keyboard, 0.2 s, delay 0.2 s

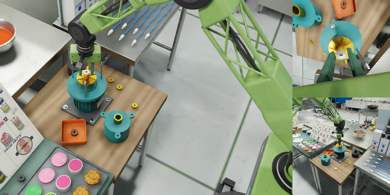R -118 982 870, 0 100 0, -99 0 -11, 34. Base. Camera 1190, 10 78 62, 99 -12 0

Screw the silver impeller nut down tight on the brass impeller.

> q18
